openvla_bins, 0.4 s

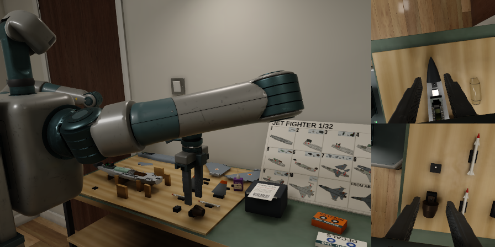R 26 245 985, 3 97 23, 57 -20 79, 51. L -414 145 1392, 1 97 24, 56 -20 80, 43. Base. Camera 1315, -6 -98 -20

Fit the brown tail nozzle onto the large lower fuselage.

131 130 124 127 128 127 101 128 128 128 128 128 128 85 128 128 128
